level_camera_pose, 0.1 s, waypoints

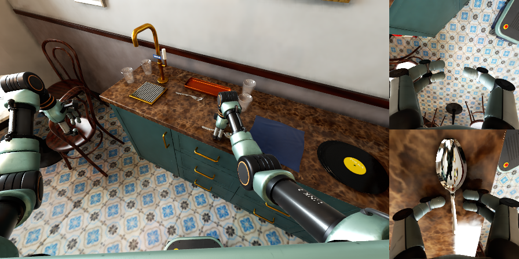R 134 660 499, 0 100 0, -44 0 -90, 30, tips 0 -24 129, 12 23 130, -12 23 130. L -502 521 429, 7 99 11, 35 8 -93, 30, tips 0 24 129, 12 -23 130, -12 -23 130. Base. Camera 1559, 0 78 63, 100 0 0
R534665375500600500456500410030t500500500i500500500m500500500 L375630357507599511535508407030t500500500i500500500m500500500 B500500500

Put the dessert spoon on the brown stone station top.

R534665375500600500454500411026t500503501i500497501m500497501 L374630358507599511535508407030
